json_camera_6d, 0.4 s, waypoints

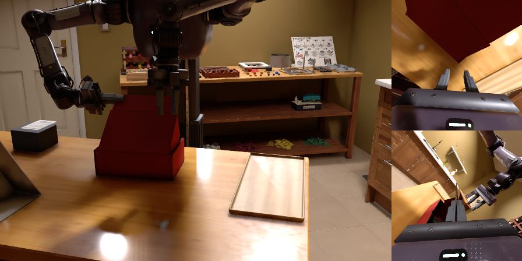R -252 -105 1383, 98 5 -17, -9 -69 -72, 2. L -83 -58 1213, -2 99 14, 88 -5 47, 34. Base. Camera 1445, 0 -95 -31
{"right": {"position": [-0.252, -0.105, 1.383], "rotation": [0.154, -0.725, 0.671, -0.094, -0.687, -0.721], "gripper": 0.002}, "left": {"position": [-0.083, -0.058, 1.213], "rotation": [-0.474, -0.136, 0.870, 0.880, -0.048, 0.473], "gripper": 0.034}, "base": [0.000, 0.000, 0.000]}

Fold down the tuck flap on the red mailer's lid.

{"right": {"position": [-0.253, -0.102, 1.383], "rotation": [0.164, -0.713, 0.682, -0.085, -0.699, -0.710], "gripper": 0.000}, "left": {"position": [-0.169, 0.002, 1.218], "rotation": [-0.948, -0.092, 0.304, 0.318, -0.299, 0.900], "gripper": 0.070}, "base": [0.000, 0.000, 0.000]}
